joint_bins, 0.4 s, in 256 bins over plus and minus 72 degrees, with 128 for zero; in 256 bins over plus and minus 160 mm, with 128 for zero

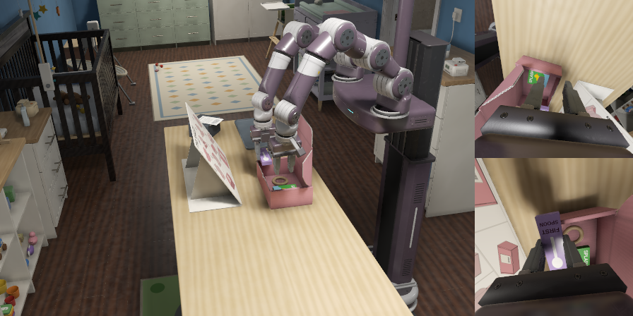R joints -27 57 8 83 0 33 -61, 474 21 113, -1 -1 -100, -100 3 1, 37. L joints 18 45 3 99 18 39 -118, 468 279 192, -1 -21 -98, 100 7 -2, 38. Torso joints 847. Base. Camera 845 1610 961, -15 -87 -47, -98 19 -4

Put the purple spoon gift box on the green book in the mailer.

126 130 127 126 128 129 128 83 128 128 128 128 128 128 128 103 128 128 128 128
